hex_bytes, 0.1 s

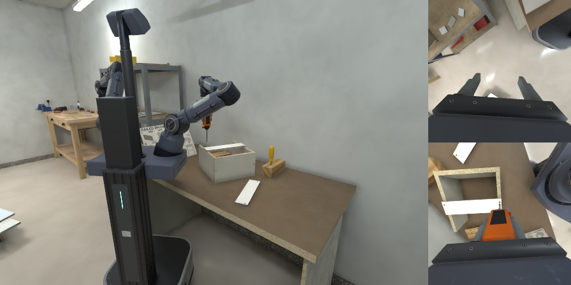R -49 229 1329, 0 100 -1, -92 0 -40, 42. L -812 240 1622, -6 99 13, 20 13 -97, 84. Base. Camera 597, 0 27 96, 100 1 0

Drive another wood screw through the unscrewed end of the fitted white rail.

80080683E800800800B5F8008008008008008003BD800800800
